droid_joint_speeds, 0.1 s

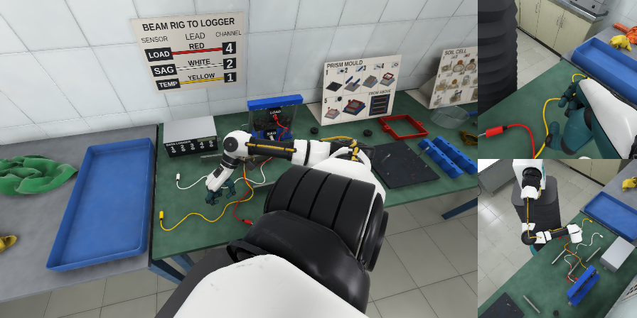R joints -18 58 114 95 -71 -48, 265 -297 63, -27 16 -95, 41 91 3, 16, tips 18 26 106, 17 69 107, 7 44 74, -10 40 66, -21 39 60. Torso joints 426. Base. Head -55 51. Camera 35 -68 703, 36 -51 -78, -82 -57 0

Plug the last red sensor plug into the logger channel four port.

[0.07, -0.18, -0.01, -0.06, -0.57, -0.58, 0.83, 0.000, 0.000, 0.000, 0.000, 0.000, 0.000, 0.000, 0.000, 0.000, 0.000, 0.000, 0.000, 0.000, 0.000, 0.000, 0.000, 0.000, 0.000, 0.00, 0.00, 0.00]
